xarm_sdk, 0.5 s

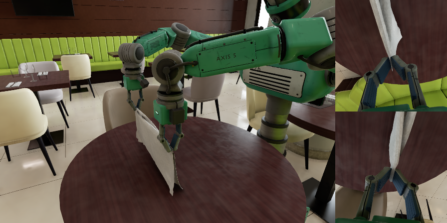R 658 -166 924, -1 1 -100, 100 1 -1, 4. L 659 163 924, -1 0 -100, -100 0 1, 4. Base. Camera 857 576 1219, -39 -84 -38, -91 42 -1
right.set_servo_cartesian([658.3, -165.8, 924.0, -179.7, -0.4, 90.4])
right.set_gripper_position(26)
left.set_servo_cartesian([658.9, 162.8, 923.8, 179.7, -0.2, -89.9])
left.set_gripper_position(28)
base.move(0.0, 0.0, 0.0)

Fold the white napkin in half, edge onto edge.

right.set_servo_cartesian([680.9, -165.6, 943.8, -180.1, -0.2, 89.9])
right.set_gripper_position(38)
left.set_servo_cartesian([681.2, 163.1, 944.1, 180.0, 0.0, -89.9])
left.set_gripper_position(39)
base.move(0.0, -0.1, 0.0)
